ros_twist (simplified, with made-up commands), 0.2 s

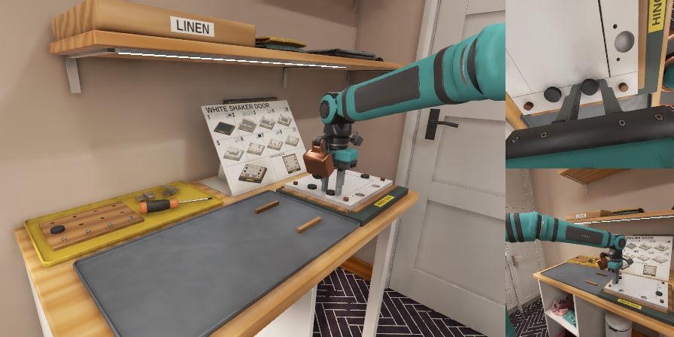R 621 62 53, 0 0 -100, -83 -55 0, 33. Base. Camera -92 430 352, 94 -18 -30, -19 -98 1

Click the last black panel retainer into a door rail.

twist: {linear: {x: 0.000, y: 0.003, z: 0.039}, angular: {x: 0.00, y: 0.00, z: 0.00}}
gripper: {position: 0.040}
cmd_vel: {linear: {x: 0.000, y: 0.000}, angular: {z: 0.00}}
